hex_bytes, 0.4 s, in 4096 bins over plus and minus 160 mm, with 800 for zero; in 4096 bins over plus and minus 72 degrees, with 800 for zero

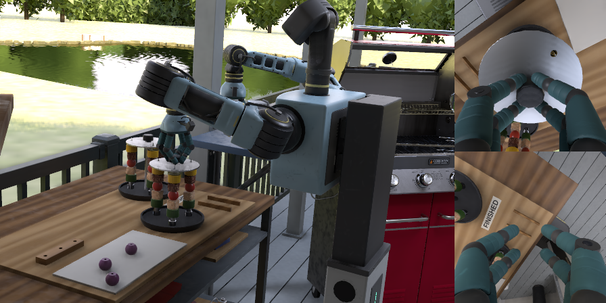R 35 357 1885, 0 100 0, 100 0 9, 27, tips 19 -22 131, 19 22 131, -19 22 131, -19 -22 131. L -129 428 1629, 0 100 0, -82 0 -57, 5, tips 20 9 129, 19 -12 130, -19 -11 130, -19 11 130. Base. Camera 639, 1 24 97, 100 -6 0

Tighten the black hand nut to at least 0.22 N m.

800800800800800800C168008008008008008008008008008008008008057FD801805806D3CFFF800800800800800800800800800800800800800800800
